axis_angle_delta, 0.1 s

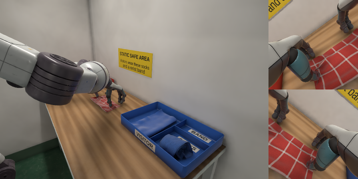R 729 -83 32, 0 0 -100, 99 13 0, 59, tips 21 19 153, 29 98 155, 5 98 154. L 720 106 34, 0 0 -100, -100 6 0, 58, tips 21 -18 153, 30 -97 155, 6 -97 155. Base. Camera 294 -886 477, 56 75 -36, 80 -59 1

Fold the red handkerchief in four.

right position: -0.5 0.0 -0.1; rotation: 1.00 0.04 0.07 0.1; gripper: 4.8; thumb: 0.0 0.6 0.0; index: 0.1 -0.5 0.0; middle: 0.0 -0.5 0.0
left position: -0.5 0.0 0.0; gripper: 4.8; thumb: 0.0 -0.6 0.0; index: 0.0 0.5 0.0; middle: 0.0 0.5 0.0
base: 0.0 0.0 0.0
